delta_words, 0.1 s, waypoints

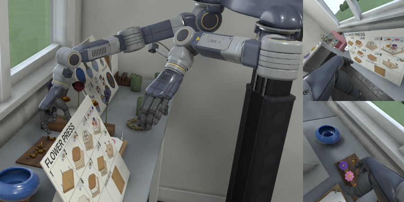R -263 618 1253, 39 91 -14, -88 32 -34, 37, tips 15 11 124, 15 83 125, 6 43 74, -9 40 66, -21 39 60. L 48 464 1049, -1 100 1, 59 0 81, 96, tips 15 12 123, 21 -106 124, 4 -106 125, -13 -107 122, -28 -104 102. Base. Camera 730, 3 37 93, 100 -9 0

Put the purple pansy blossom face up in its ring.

R left 10 down 20 near 30 tipnear 5 ccw 8 tipleft 8 open 1t500499500i500500500m500500501r499500500l500500500 L up 1 away 1 tipaway 0 B500500500
